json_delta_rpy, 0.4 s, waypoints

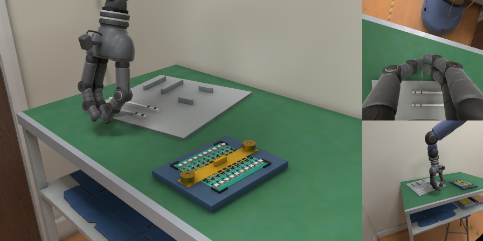R 650 -1 836, -28 -9 -96, -39 92 2, 0, tips 0 -11 177, 15 10 178, -15 11 178. Camera 390 -819 1189, 43 80 -41, 87 -50 -5

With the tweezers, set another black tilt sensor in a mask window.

{"arm": {"position": {"x": 5.1, "y": 0.6, "z": -4.2}, "thumb": {"thumb_x": 0.0, "thumb_y": 4.4, "thumb_z": -1.9}, "index": {"index_x": 0.0, "index_y": -3.7, "index_z": -1.6}, "middle": {"middle_x": 0.0, "middle_y": -3.3, "middle_z": -1.3}}}
